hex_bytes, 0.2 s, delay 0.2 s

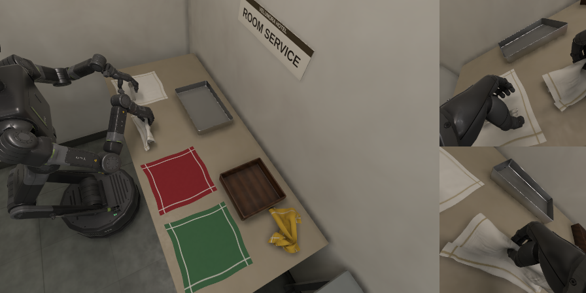R -348 1014 848, -8 100 -4, 89 8 44, 0, tips 16 44 121, 20 58 125, 4 57 124, -13 54 122, -28 56 109. L -471 973 1037, 10 97 -21, -89 -1 -45, 60, tips 15 -10 124, 21 -84 125, 4 -85 125, -13 -85 122, -28 -87 109. Base. Camera 1875, 7 82 56, 100 -8 0

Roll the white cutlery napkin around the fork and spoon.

7FE82D7A58598B77FFFFF800800800800800800800800800800800800800800800800800800800800800608800800800800800800800800800800800800800800800800800800
